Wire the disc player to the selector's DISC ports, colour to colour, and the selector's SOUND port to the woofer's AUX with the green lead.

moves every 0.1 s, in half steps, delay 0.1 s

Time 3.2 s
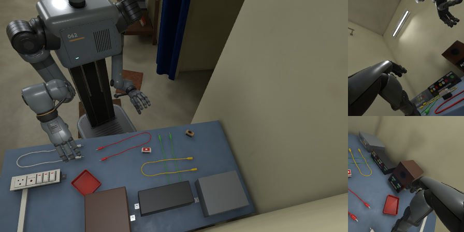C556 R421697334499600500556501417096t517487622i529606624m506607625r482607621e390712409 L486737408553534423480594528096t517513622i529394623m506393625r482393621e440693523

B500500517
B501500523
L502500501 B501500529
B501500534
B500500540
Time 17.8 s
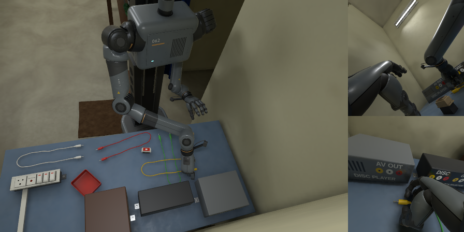C556 R560763335535593507485513402011t517527608i526565609m506544575r487540567e465704393 L565737406540534415485594531096t517513622i529394623m506393625r482393621e538693527

hold
hold
R500504500t500505500i500496500
hold
R500504500i500496501
Ri500496501
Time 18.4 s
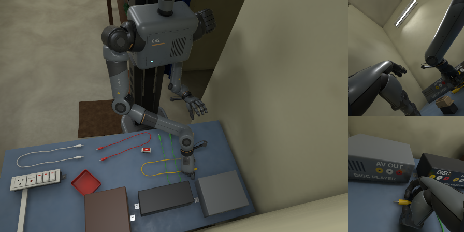C556 R560764334535593507485513402007t517530608i525563608m506544575r487540567e465704392 L565737406540534415485594531096t517513622i529394623m506393625r482393621e538693527

Rt500501500i500496501
R500502503t500501500i500495500
R500496503t500503500i500495500
R502490501t500504500i500495500
R500480500t500502499i500498499
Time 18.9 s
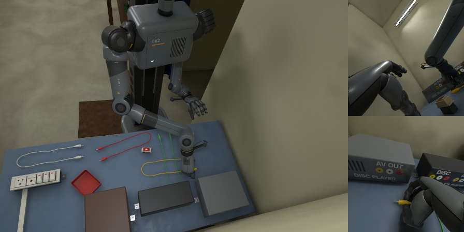C556 R561763335535593507485513402002t517532608i525557609m506544575r487540567e465704392 L565737406540534415485594531096t517513622i529394623m506393625r482393621e538693527

R500472500t501507496i499493495m500500497r500500498
R498466499t502513492i499489491r500500497
R500466500t502514492i499488491m500500497
R500478500t503515493i499487492m500500497r500500497
Rm500500497r500500497
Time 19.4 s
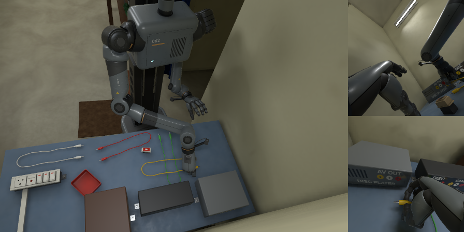C556 R561756335535593507485513402000t516535606i525555608m506544572r487540564e464704391 L565737406540534415485594531096t517513622i529394623m506393625r482393621e538693527

Rt503510496i499490495m500500497
Rt503505498i500494497m500500497r500500497
R499498502502502501500m500500497
R497492508504510501500m500500497r500500497
R494484513506520502500m500500497r500501497e509500505
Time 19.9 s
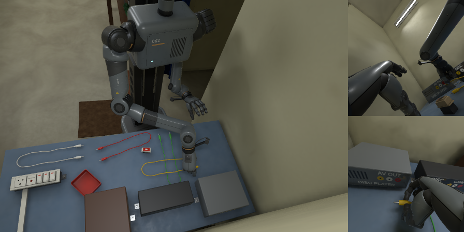C556 R560755335535593507484514402000t516534607i525555608m506544568r487540560e464704391 L565737406540534415485594531096t517513622i529394623m506393625r482393621e538693527

R492480519509528502500e510498497
R491476521512532501500e509494492
R488476521513534503500t502508497i499492496m500501498r500501499e509492489
R487476520513534503500t502510496i499491495r500502499e510492490
R484478520513534500500t503511495i499489494e511498499
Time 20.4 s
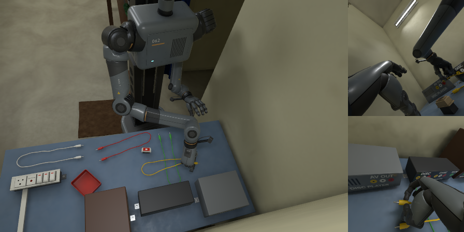C556 R558750339536593506460521411000t517534607i525555608m506544564r487542557e466703391 L565737406540534415485594531096t517513622i529394623m506393625r482393621e538693527

R485478519513534500500t503513494i499488493e508498499
R482482516513536500500t504513493i499488492e507496495
R480482512511536499500t504515493i499487491e502494491
R480486510512534497500e499496492
R478490508512534497500
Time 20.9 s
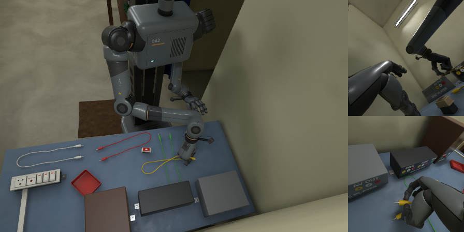C556 R554744344538592504434531431000t516535607i525555609m506545563r486543556e467702390 L565737406540534415485594531096t517513622i529394623m506393625r482393621e538693527

R478494505512534497500t504512494i499488492e497502500
R478496503512534494500t503508496i499492495e492498497
R476500499511536493500t503507497i499493496e493500502
R477504497511536493500t503506497i500494496e497508513
R481506495511534493500e502510517
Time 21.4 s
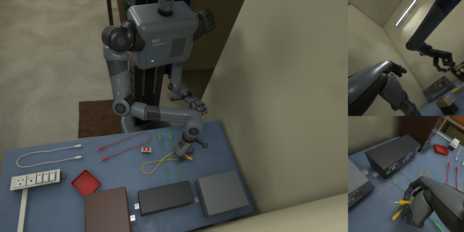C556 R548743345544590501418540460000t516534607i525555609m506545563r486543556e466702390 L565737406540534415485594531096t517513622i529394623m506393625r482393621e538693527

R482510494511534493500e504510518
R483514492509534492500e502510517
R483518492509534492500
R486518489507536491500
R489518489505534491500
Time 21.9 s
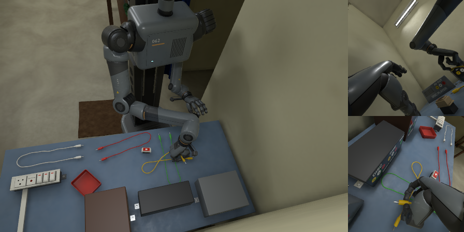C556 R543746343550586494413549491000t517534607i525555609m506545563r486543556e466705394 L565737406540534415485594531096t517513622i529394623m506393625r482393621e538693527

R493518489505532491500
R496518489505528491500t502508497i499493496
R495518491503520492500
R497516490501514496500i500492495
R499510492t503508496
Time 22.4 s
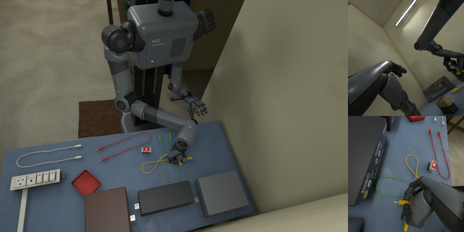C556 R541750340554583483419556517000t517534607i525555609m506545563r486543556e468707399 L565737406540534415485594531096t517513622i529394623m506393625r482393621e538693527

R502502491500502500500
R502500494
R502500497
hold
hold
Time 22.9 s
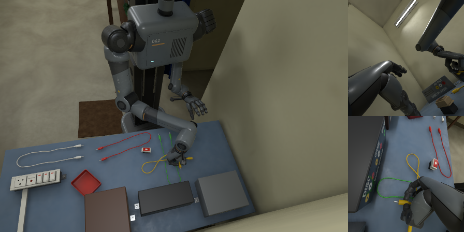C556 R542752338553582482420556520000t517534607i525555609m506545563r486543556e469707398 L565737406540534415485594531096t517513622i529394623m506393625r482393621e538693527

hold
R499500489
R500502477498498499500
R503502467
R504502462498498499500e505484474
R504502462
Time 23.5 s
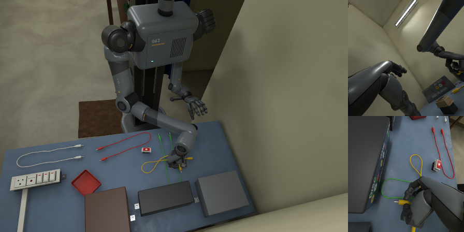C556 R542752334554582482420557518000t517534607i525555609m506545563r486543556e470705396 L565737406540534415485594531096t517513622i529394623m506393625r482393621e538693527

R504500465498498499500
R507500472
R505500478
R504500485
R503500490
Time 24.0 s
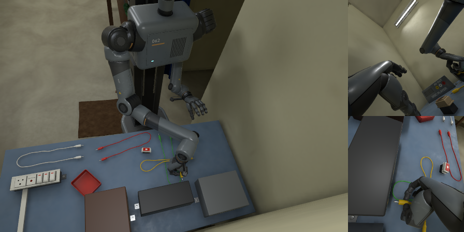C556 R543752325555582482420558517000t517534607i525555609m506545563r486543556e472702390 L565737406540534415485594531096t517513622i529394623m506393625r482393621e538693527

R502500494
hold
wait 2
R500498497
R501498496
R502500494
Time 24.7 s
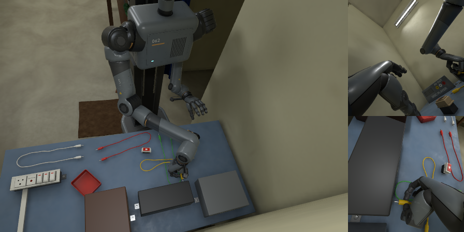C556 R544752323555582482420558517000t517534607i525555609m506545563r486543556e473701389 L565737406540534415485594531096t517513622i529394623m506393625r482393621e538693527

R502500494
R502500494
R501500496
R501500496
R501498496
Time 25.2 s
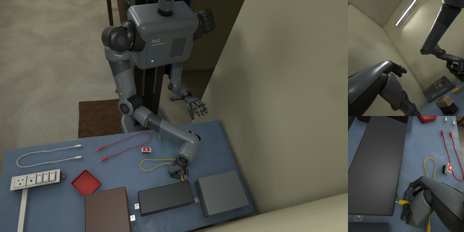C556 R544752322555582482420558517000t517534607i525555609m506545563r486543556e474700388 L565737406540534415485594531096t517513622i529394623m506393625r482393621e538693527

hold
hold
R500500497t502509497i499491495
hold
Rt503510496i499490494
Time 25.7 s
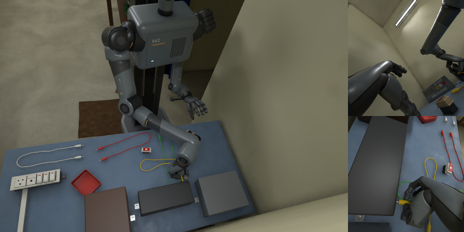C556 R544752322555582482420558517000t517534607i525555609m506545563r486543556e474700388 L565737406540534415485594531096t517513622i529394623m506393625r482393621e538693527

Rt503511495i499489493
R501500498t504514492i499486490
R502500494502502501500t505519489i499482486
R505500491503504502500t505520489
R504498488503506502500i498481486
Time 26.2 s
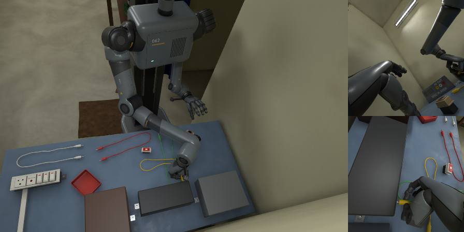C556 R544752321555582482420557518000t516535607i525555608m506545563r486543556e475699388 L565737407540534415485594531096t517513622i529394623m506393625r482393621e538693527

R503498490504506501500
R504498488503506500500
R506498487503506500500
R506498487502504501500
R506498487502504501500
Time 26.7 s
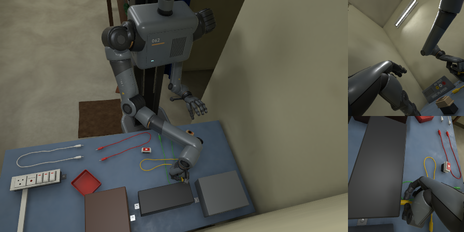C556 R545752319553583481421556524000t515536607i525555608m506545563r486543556e478697386 L565737407540534415485594531096t517513622i529394623m506393625r482393621e538693527

R504498488
R504498488
hold
hold
R503496487507496501500
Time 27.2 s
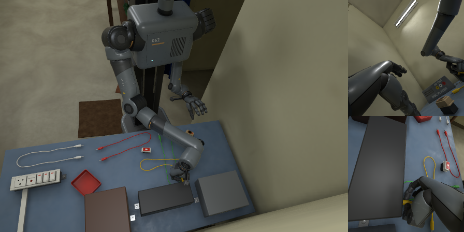C556 R545752319552583481421555526000t515537606i525555609m506545563r486543556e479696385 L565737407540534415485594531096t517513622i529394623m506393625r482393621e538693527

R503494487512494501500
R506494487509500502500
R508494486503510502500
R510498487491514498500
R510502487480512497500t507517490i499480486
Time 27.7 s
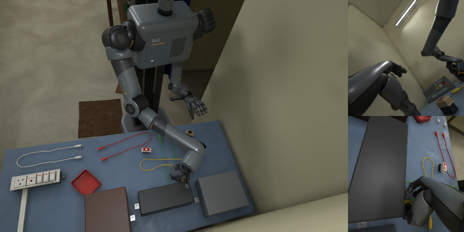C556 R545752318550585486420552531000t514538606i525556609m506545563r486543556e482693383 L565737407540534415485594531096t517513622i529394623m506393625r482393621e538693527

R507502488478498495500
R503504487482482496500
R500500484500478500500
R501496483516482502500
R505496484513496503500e514476476
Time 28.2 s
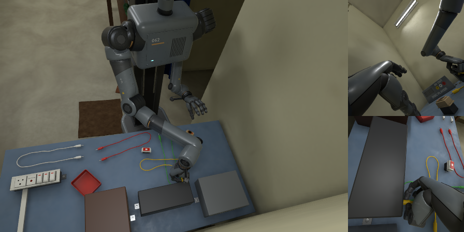C556 R545752318553582479421557521000t512538606i525556609m506545563r486543556e478697386 L565737407540534415485594531096t517513622i529394623m506393625r482393621e538693527

R507498485502510501500
R507498488497510500500
hold
hold
R505498491498498499500
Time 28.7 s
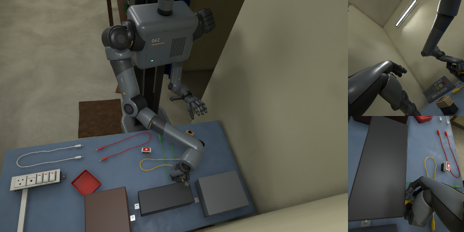C556 R545752317552584481421555526000t511539605i525556609m506545563r486543556e480695384 L565737407540534415485594531096t517513622i529394623m506393625r482393621e538693527

R502498494t508515492i498482488
R501498498498496499500t508514493
R502498501498496499500t508513493i499483489
R502500501
Ri499484490
